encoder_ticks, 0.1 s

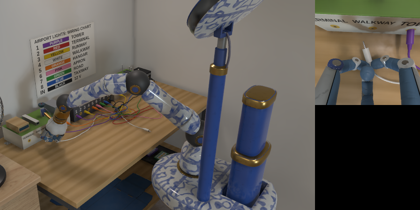R joints -39 43 -15 78 -2 37 149, 648 281 23, 43 3 -90, -41 -88 -23, 10, tips 0 -4 130, 12 9 132, 17 -10 95. Torso joints 393. Base. Camera -516 1185 960, 49 -74 -46, -82 -57 4
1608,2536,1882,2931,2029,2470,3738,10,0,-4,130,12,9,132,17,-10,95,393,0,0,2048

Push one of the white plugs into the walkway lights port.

1585,2554,1850,2916,2024,2473,3790,0,0,0,127,8,4,130,17,-10,95,393,0,0,2048
